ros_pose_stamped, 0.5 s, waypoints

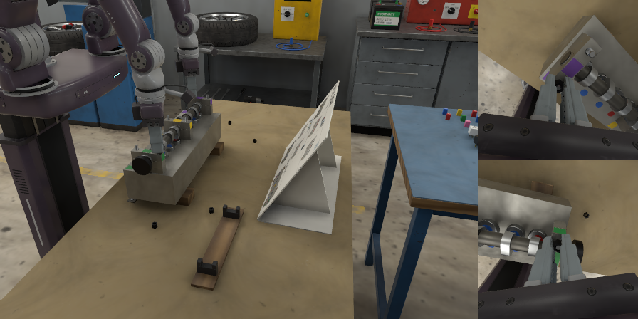R 408 -207 195, 0 0 -100, 39 -92 0, 12. L 351 193 193, 0 0 -100, 50 -87 0, 12. Base. Camera 807 -970 627, -21 85 -49, 97 24 0
right_pose: {position: {x: 0.4078, y: -0.2071, z: 0.1946}, orientation: {x: -0.980, y: -0.198, z: 0.001, w: 0.001}}
right_gripper: {position: 0.0122}
left_pose: {position: {x: 0.3514, y: 0.1929, z: 0.1931}, orientation: {x: -0.967, y: -0.256, z: 0.000, w: 0.001}}
left_gripper: {position: 0.0121}
base: {forward: 0.0000, left: 0.0000, turn_left: 0.000}

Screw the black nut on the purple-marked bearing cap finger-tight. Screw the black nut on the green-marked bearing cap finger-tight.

right_pose: {position: {x: 0.4079, y: -0.2075, z: 0.1938}, orientation: {x: -0.968, y: -0.249, z: 0.002, w: 0.001}}
right_gripper: {position: 0.0272}
left_pose: {position: {x: 0.3516, y: 0.1928, z: 0.1935}, orientation: {x: -0.950, y: -0.311, z: 0.001, w: 0.001}}
left_gripper: {position: 0.0221}
base: {forward: -0.0001, left: 0.0001, turn_left: 0.000}
